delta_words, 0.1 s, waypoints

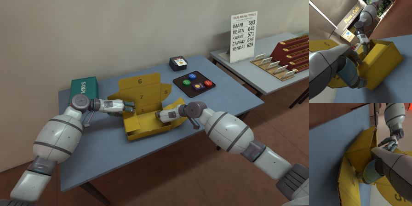R 52 723 576, -22 69 69, -95 0 -31, 0, tips 20 48 152, 26 66 154, 7 64 153. L -163 663 542, 35 86 38, -91 40 -7, 61, tips 21 -16 153, 30 -97 154, 6 -98 154. Base. Head -10 47. Camera 750, 0 73 68, 100 0 0

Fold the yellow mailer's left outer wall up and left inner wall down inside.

R right 3 down 4 tipaway 0t506534484i503480491m500489494 L right 1 down 2 tipaway 0 open 1t500499500i500499500 B500500500 E501502
